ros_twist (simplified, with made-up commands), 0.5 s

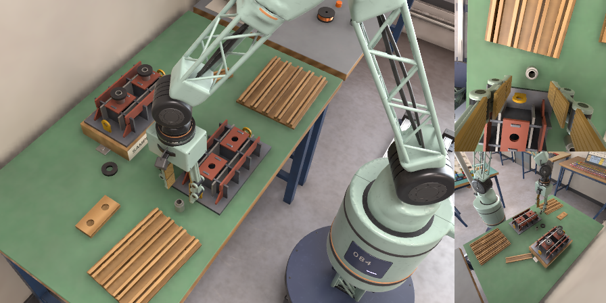R 341 -511 920, -1 0 -100, -1 -100 0, 70. Base. Camera 878 -60 2001, -52 -31 -80, -54 84 3

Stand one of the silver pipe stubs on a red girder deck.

twist: {linear: {x: 0.026, y: -0.004, z: -0.030}, angular: {x: 0.00, y: 0.01, z: 0.02}}
gripper: {position: 0.070}
cmd_vel: {linear: {x: 0.000, y: 0.000}, angular: {z: 0.000}}
